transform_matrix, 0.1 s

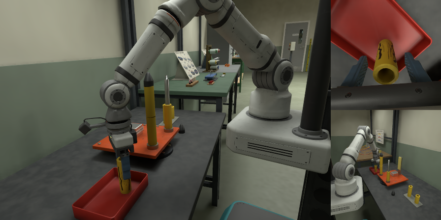R 361 510 81, 0 0 -100, 86 -51 0, 62. Camera -49 866 409, 55 -78 -28, -82 -56 -4
matrix: 0.509 0.861 0.000 0.361 0.861 -0.509 0.001 0.510 0.001 0.000 -1.000 0.081; gripper: 0.062

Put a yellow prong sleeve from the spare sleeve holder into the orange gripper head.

matrix: 0.509 0.861 0.002 0.361 0.861 -0.509 0.002 0.510 0.003 0.001 -1.000 0.084
